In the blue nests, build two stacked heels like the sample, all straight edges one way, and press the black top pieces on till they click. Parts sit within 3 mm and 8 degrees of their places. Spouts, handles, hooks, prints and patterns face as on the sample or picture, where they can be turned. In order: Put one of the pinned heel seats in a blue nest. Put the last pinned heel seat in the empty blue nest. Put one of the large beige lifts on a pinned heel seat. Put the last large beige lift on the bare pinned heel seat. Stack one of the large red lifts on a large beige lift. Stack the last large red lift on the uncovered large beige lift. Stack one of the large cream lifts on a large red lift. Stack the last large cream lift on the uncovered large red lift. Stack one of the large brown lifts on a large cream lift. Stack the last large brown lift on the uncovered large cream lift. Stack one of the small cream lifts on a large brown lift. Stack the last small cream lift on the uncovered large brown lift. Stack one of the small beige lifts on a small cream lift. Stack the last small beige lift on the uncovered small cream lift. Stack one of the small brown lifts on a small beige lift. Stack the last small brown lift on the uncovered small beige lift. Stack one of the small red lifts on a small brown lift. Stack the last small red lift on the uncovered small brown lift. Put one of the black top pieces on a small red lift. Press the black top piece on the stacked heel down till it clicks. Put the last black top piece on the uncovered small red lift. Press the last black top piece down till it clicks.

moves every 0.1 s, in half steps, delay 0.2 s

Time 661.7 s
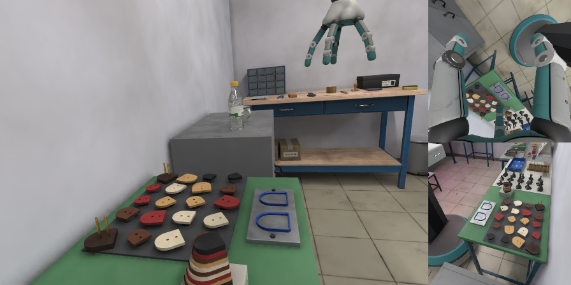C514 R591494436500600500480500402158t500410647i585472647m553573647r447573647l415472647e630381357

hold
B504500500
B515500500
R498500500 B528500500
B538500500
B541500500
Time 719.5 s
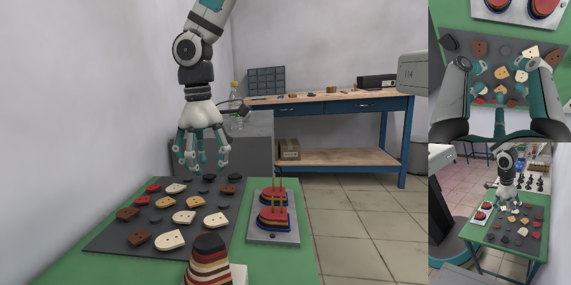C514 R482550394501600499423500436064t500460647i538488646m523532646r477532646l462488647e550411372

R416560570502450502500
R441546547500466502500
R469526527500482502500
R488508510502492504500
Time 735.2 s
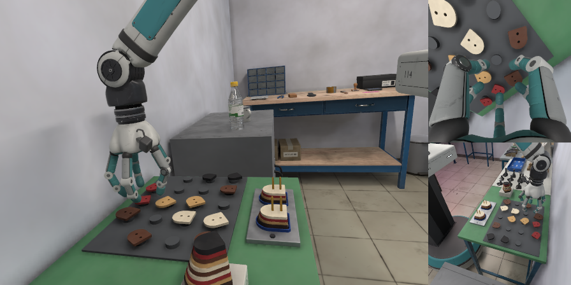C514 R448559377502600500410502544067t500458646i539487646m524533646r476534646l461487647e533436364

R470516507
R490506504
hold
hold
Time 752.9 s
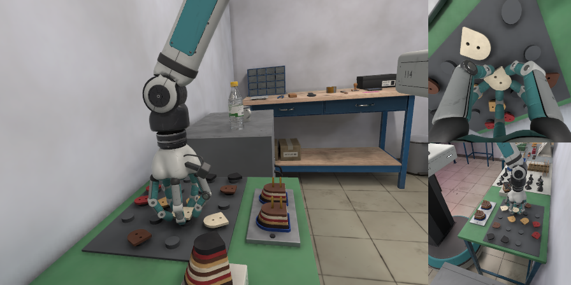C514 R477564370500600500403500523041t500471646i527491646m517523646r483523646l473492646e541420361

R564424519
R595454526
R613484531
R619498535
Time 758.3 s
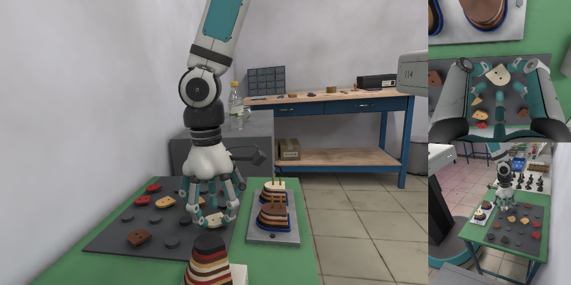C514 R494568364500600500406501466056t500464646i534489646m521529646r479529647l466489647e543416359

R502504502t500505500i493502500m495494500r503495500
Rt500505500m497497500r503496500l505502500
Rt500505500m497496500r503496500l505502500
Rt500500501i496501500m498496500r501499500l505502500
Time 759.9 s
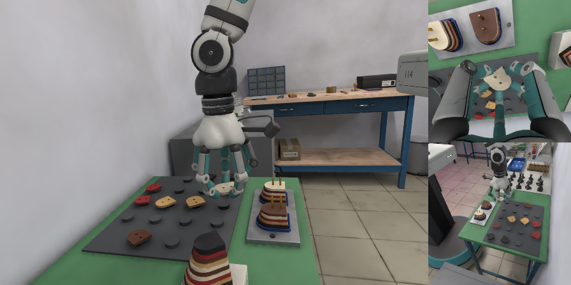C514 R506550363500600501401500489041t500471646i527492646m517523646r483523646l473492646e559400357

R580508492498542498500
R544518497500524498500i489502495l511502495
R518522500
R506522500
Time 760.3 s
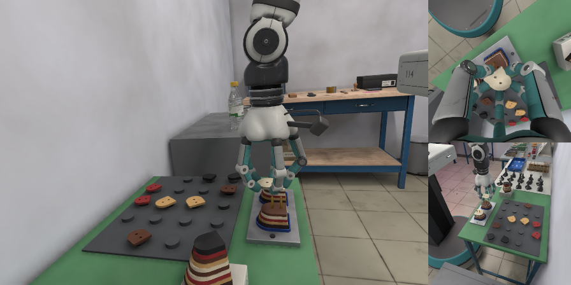C514 R524551361500600500402500521041t500471646i527491646m517523646r483523646l473492646e565395357

hold
hold
R502498502
hold
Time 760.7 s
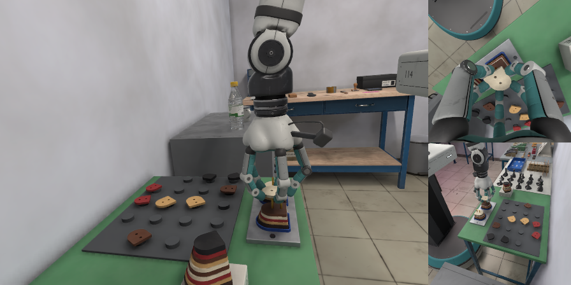C514 R524554361500600500402500522041t500471646i527491646m517523646r483523646l473491646e562397357

R502500502
R502504502
R500508500
R500510500l512501495
R502510502
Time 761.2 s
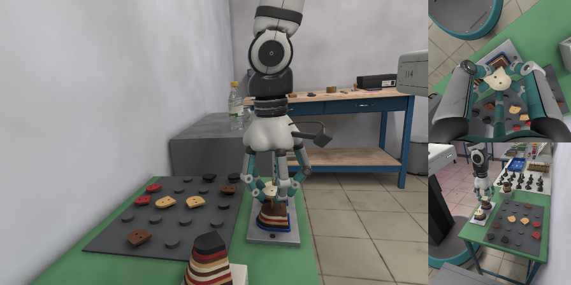C514 R524555361500600500402500522041t500471646i527491646m517523646r483523646l473491646e561398357

R504510502
R502512502
R502516500
R502518500t500507498i491502497m494493497r506493497l509501497
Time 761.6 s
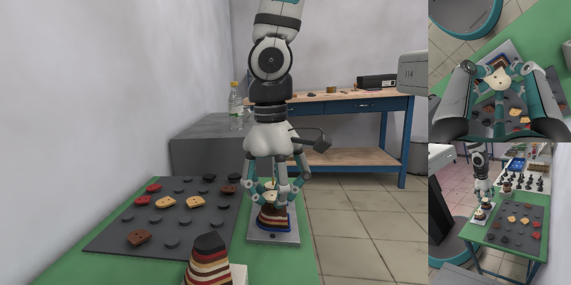C514 R524558361500600500402500522041t500471646i527491646m517523646r483523646l473491646e559400357

R502516502t500502499i497501499m498498499r502498499l503501499
R502512502t500499500i501500500m500501500r500501500l499500500
hold
Rt500499500m500501500r500501500
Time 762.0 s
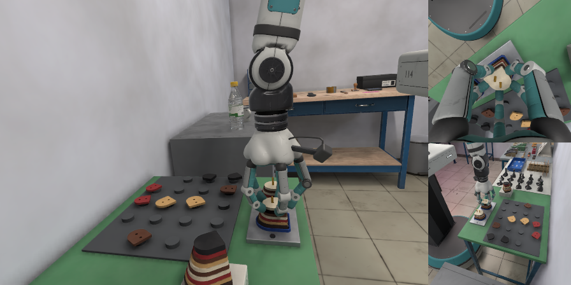C514 R524561361500600500402500522043t500470646i528491646m517523646r483523647l472491646e556402357

Ri501500500m501501500r500501500l499499500
Rt500497500i503499500m502502500r498502500l497499500
Rr498502500
Rm501502500
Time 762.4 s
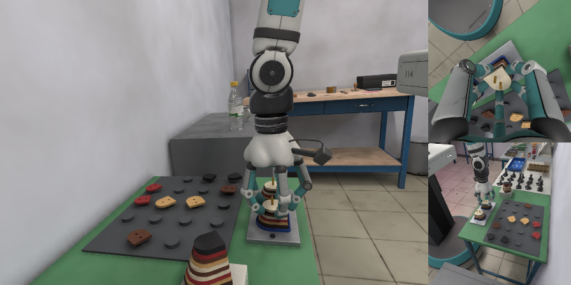C514 R524562361500600500402500522048t500467646i531490646m519526646r481525647l470490646e556402357

R500496502m501502500r499502500l498499500
R500482502i501499500m501502500r499502500
R502462502t500499500
R500440502500502500500m501501500l499500500
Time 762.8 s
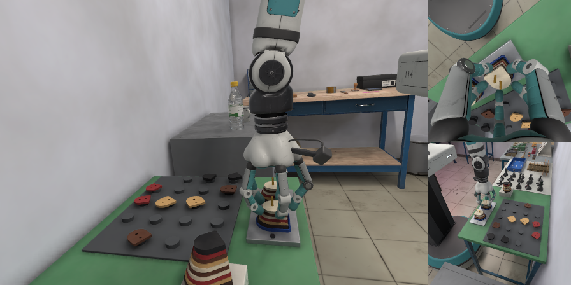C514 R524561361500600500402500522052t500466646i532490646m520527646r480527647l468489646e557401357

R494430506500506500500
R470448521500520500500i501500500
R443478537500538500500
R415498552498552500500
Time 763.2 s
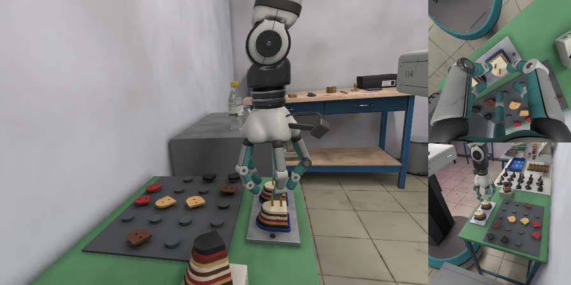C514 R521548363500600500404500528054t500465647i533489646m520528646r479528647l467489646e566394357

R399506560500562500500
R395522564500568500500
R397540564500568502500
R403552562500564502500
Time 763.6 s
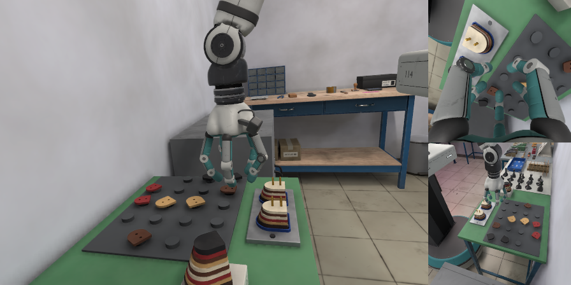C514 R498551377501600500430501571054t500465647i533489646m520528646r479528647l467489646e556403363

R413556556502556502500
R439542537502538502500
R466524521500522502500
R488508508
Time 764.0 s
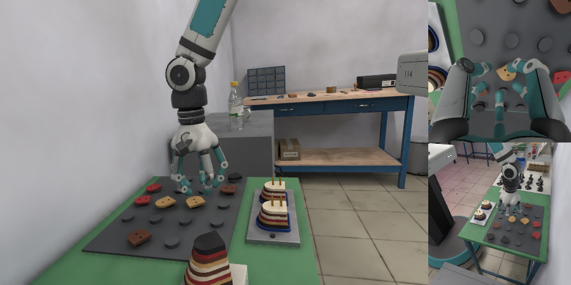C514 R482562387501600500459500591054t500465647i533489646m521528646r479528647l467489646e544418370

hold
hold
hold
hold
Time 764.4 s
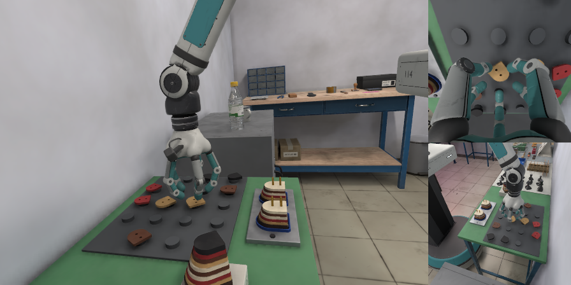C514 R481562387500600500461500592054t500465647i533489646m521528646r479528647l467489646e543420371

R502516502500498500500
R502530502
R502534500500498500500
R502526500t500502500i499500500m499499500r501499500l501501500
R502514500t500505500i496501500m497496500r503496500l505502500
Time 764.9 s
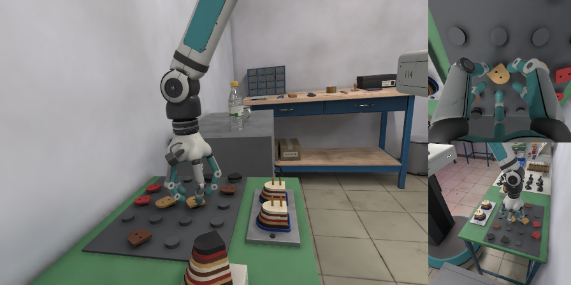C514 R481567387500600500460500592054t500465647i533489646m521528646r479528647l467489646e540423371

R502504502t500508500i493502500m495493500l508503500
Rt500505500i491503500m497496500r503496500l505501500
Rt500505500i496501500m497496500r503496500l505501500
R502498500t500501500i501500500m500499500r502498500l501500500
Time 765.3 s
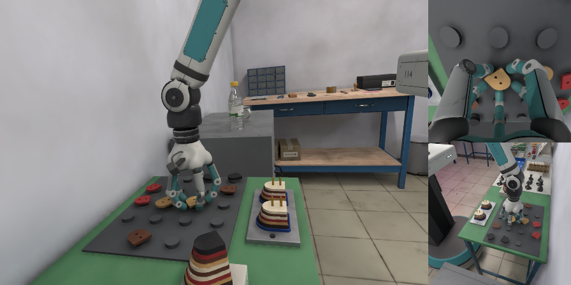C514 R481570387500600500460500591044t500471647i529491646m517524647r482525647l472491647e540425372

Rt500504499i496501498m497495498r504496498l506502498
Rt500507496i490503495m494491495r506492495l511503495
Rt500507497i491503496l509503496
R502496500m494493496r504493497
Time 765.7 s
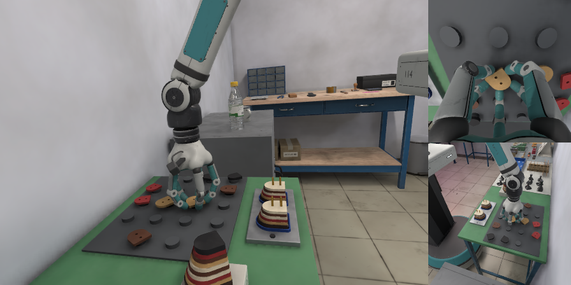C514 R481570387500600500460500591040t500472647i527491646m517523646r484523647l474492647e540425372

R502478500t500507497i491503497m493492496r505493497l510503496
R504452500500498500500t500509496i490503496r506492496l511503495
R516420500500492500500i488503495m492490495r507491495l512503494
R534404499500482500500t500509496
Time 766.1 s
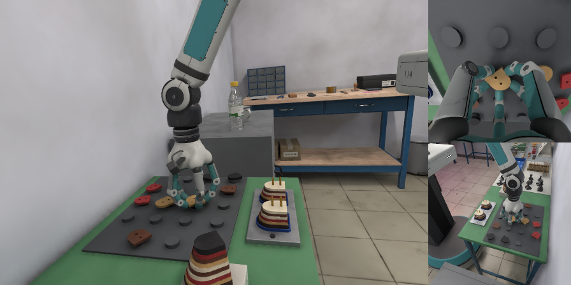C514 R481565387500600500459500591040t500472646i526492646m516522646r483522646l474492646e542421371

R572424498500462500500l512503495
R610456495500442500500
R630482495500430500500
R636494495500428500500
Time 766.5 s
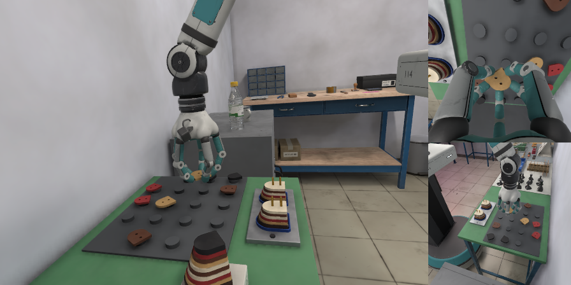C514 R496550386500600500436500577039t500473646i526492646m516522646r483522646l474492646e555405369

R634500495500428498500
R622500495500434498500
R588508496500452498500
R552516499500472498500
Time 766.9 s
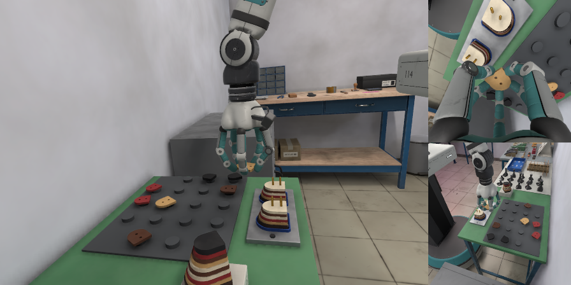C514 R520549385499600500409499540039t500473646i526492646m516522646r483522646l474492646e567396369

R522522499500486498500
R508522500
R502514500i488502495l512502495
hold
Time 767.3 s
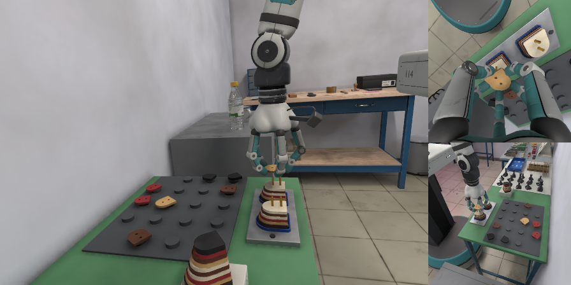C514 R530554384500600500402500522039t500473646i526492646m516522646r483522646l474492646e566397370

hold
hold
R500504500
R500510500500498500500
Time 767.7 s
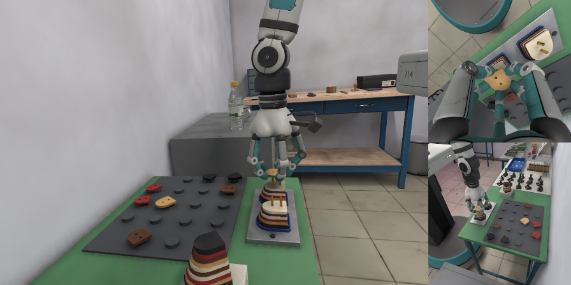C514 R530554384500600500403500522039t500472646i526492646m516522646r483522646l474492646e565397370

R502512500
R502508502
R502508502
R502510500
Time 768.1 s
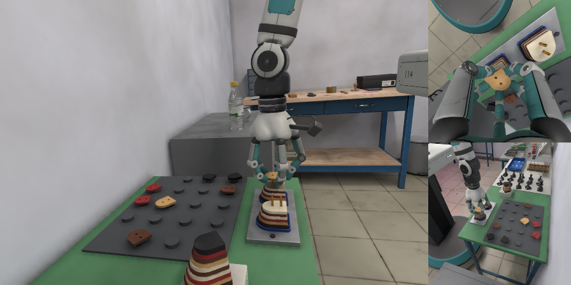C514 R530557384500600500402500521039t500472646i526492646m516522646r483522646l474492646e563399371

R502512500
R502512500t500507497i491501496m494493496r505493497l509501496
R502512500t500502499i497500499m498497499r502498499l503500499
R502510500t500499500i501500500m500501500r500501500l499500500
